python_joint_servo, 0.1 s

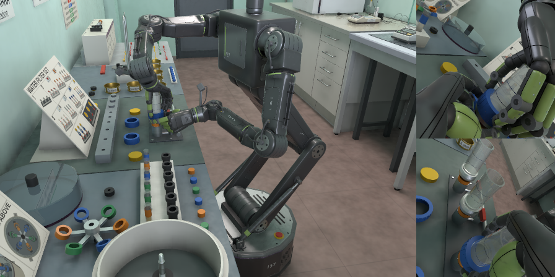R joints 93 2 -107 75 113 -108 -153, 409 -39 891, 1 -1 -100, -71 -70 0, 55, tips 15 9 125, 21 81 126, 4 79 126, -12 77 121, -28 79 109. L joints 18 24 -76 117 -52 -68 160, 407 -36 859, 62 -75 -22, -77 -64 0, 29, tips 14 -18 124, 15 -79 125, 6 -45 62, -10 -43 56, -22 -42 51. Torso joints 392. Base. Camera 747 1131 1409, -38 -80 -47, -90 43 1
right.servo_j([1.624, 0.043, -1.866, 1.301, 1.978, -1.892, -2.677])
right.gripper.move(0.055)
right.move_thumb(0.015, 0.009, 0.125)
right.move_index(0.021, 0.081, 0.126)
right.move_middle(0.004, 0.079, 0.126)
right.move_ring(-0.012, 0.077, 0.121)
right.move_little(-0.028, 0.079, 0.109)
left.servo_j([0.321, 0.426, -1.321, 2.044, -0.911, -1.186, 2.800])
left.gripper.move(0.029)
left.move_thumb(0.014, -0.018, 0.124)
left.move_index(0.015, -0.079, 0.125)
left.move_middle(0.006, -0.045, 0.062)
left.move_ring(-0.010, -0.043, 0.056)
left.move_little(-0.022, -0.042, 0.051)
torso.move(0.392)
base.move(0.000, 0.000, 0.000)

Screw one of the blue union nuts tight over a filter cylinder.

right.servo_j([1.616, 0.053, -1.854, 1.283, 2.003, -1.883, -2.617])
right.gripper.move(0.038)
right.move_thumb(0.016, 0.039, 0.119)
right.move_index(0.021, 0.068, 0.124)
right.move_middle(0.004, 0.072, 0.124)
right.move_ring(-0.012, 0.076, 0.121)
right.move_little(-0.028, 0.078, 0.109)
left.servo_j([0.321, 0.426, -1.321, 2.045, -0.911, -1.187, 2.799])
left.gripper.move(0.014)
left.move_thumb(0.017, -0.036, 0.121)
left.move_index(0.017, -0.060, 0.122)
left.move_middle(0.006, -0.045, 0.063)
left.move_ring(-0.011, -0.043, 0.056)
